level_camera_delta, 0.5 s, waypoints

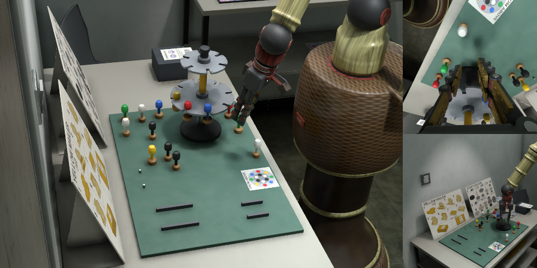R 164 990 1441, -21 96 16, -61 0 -79, 34. Base. Camera 1146, 3 60 80, 100 -4 0

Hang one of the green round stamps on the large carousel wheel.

R517533593500482499500 B500500500
